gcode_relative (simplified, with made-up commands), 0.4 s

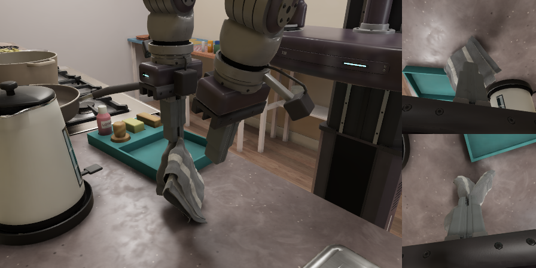R 478 -68 1055, 1 0 -100, -100 -5 -1, 3. L 472 38 1057, 1 -29 -96, 100 4 0, 0. Base. Camera 759 354 1276, -58 -71 -41, -78 63 0

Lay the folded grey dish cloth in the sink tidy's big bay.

T1 G91 G1 X0.3 Y0.0 Z-0.2 A0.0 B0.0 C0.0 S0.0
T2 G91 G1 X22.5 Y-11.3 Z-3.6 A-0.1 B-1.6 C-12.0 S46.6
